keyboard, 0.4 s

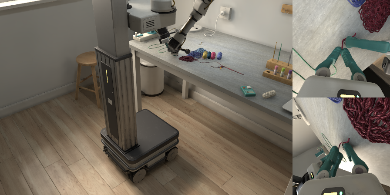R 168 682 1604, 8 62 78, -6 79 -61, 13. L 143 679 1636, 37 92 -11, -27 0 -96, 0. Camera 1456, -1 54 84, 100 3 0

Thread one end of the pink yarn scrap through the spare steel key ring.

R> a1 f1 s12
